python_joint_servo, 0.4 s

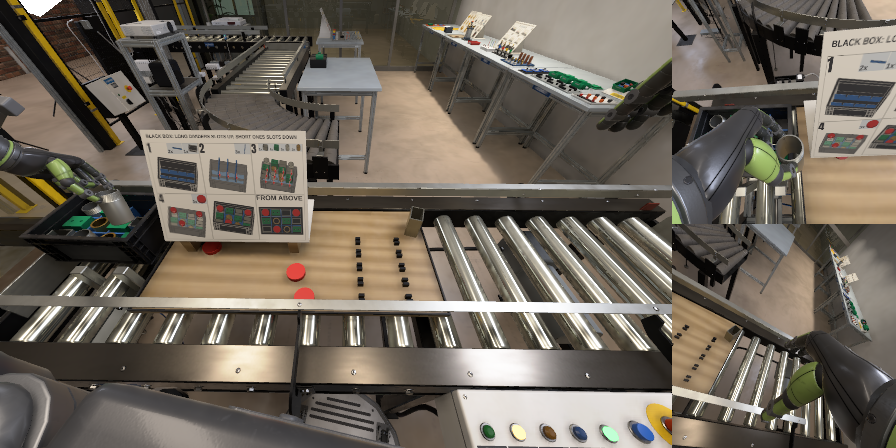R joints 139 64 -92 108 -82 97 -136, 404 -293 435, 0 0 -100, 100 0 0, 96, tips 15 -12 123, 21 106 124, 4 106 125, -13 107 122, -28 104 102. L joints 85 83 -69 51 102 -82 7, 418 642 214, -5 -51 -86, -85 -43 30, 26, tips 14 -19 124, 14 -75 125, 7 -45 63, -10 -43 56, -22 -42 51. Torso joints 464. Base. Head 10 47. Camera 101 16 559, 67 12 -73, 17 -98 0
right.servo_j([2.431, 1.123, -1.608, 1.879, -1.434, 1.691, -2.377])
right.gripper.move(0.096)
right.move_thumb(0.015, -0.012, 0.123)
right.move_index(0.021, 0.106, 0.124)
right.move_middle(0.004, 0.106, 0.125)
right.move_ring(-0.013, 0.107, 0.122)
right.move_little(-0.028, 0.104, 0.102)
left.servo_j([1.488, 1.444, -1.208, 0.888, 1.778, -1.437, 0.116])
left.gripper.move(0.026)
left.move_thumb(0.014, -0.019, 0.124)
left.move_index(0.014, -0.075, 0.125)
left.move_middle(0.007, -0.045, 0.063)
left.move_ring(-0.010, -0.043, 0.056)
left.move_little(-0.022, -0.042, 0.051)
torso.move(0.464)
base.move(0.000, 0.000, 0.000)
head.move(0.175, 0.819)

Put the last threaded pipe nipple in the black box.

left.servo_j([1.424, 1.442, -1.228, 0.983, 1.642, -1.118, 0.414])
left.gripper.move(0.010)
left.move_thumb(0.016, -0.038, 0.120)
left.move_index(0.017, -0.056, 0.121)
left.move_little(-0.021, -0.041, 0.051)
